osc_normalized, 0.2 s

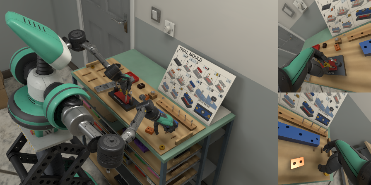R 443 -377 67, 0 0 -100, 94 -35 0, 53, tips 15 13 124, 24 81 125, 6 81 125, -10 40 66, -22 39 60. L 448 -51 117, 2 4 -100, -91 -42 -3, 9, tips 15 -33 124, 24 -58 125, 6 -56 126, -10 -43 56, -22 -42 51. Base. Camera -306 -1141 1121, 49 63 -61, 79 -61 0

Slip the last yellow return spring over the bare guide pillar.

[0.000, 0.000, 0.000, 0.000, 0.000, 0.000, -0.10, 0.000, 0.000, 0.000, 0.000, 0.000, 0.000, 0.000, 0.000, 0.000, 0.000, 0.000, 0.000, 0.000, 0.000, 0.000, 0.001, -0.002, -0.022, 0.000, 0.000, 0.000, 1.00, 0.000, 0.000, 0.000, 0.000, 0.000, 0.000, 0.000, 0.000, 0.000, 0.000, 0.000, 0.000, 0.000, 0.000, 0.000, 0.000, 0.000, 0.000]
